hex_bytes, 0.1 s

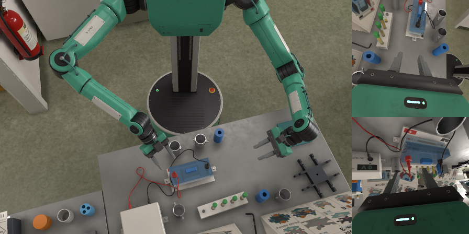R -66 1211 381, 49 69 -53, 73 0 68, 60. L 315 1174 406, -68 72 -17, -25 0 97, 40. Camera 1361, -2 90 44, 100 2 0

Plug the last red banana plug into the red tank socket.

7E586E722800800800735800800800800800800A23
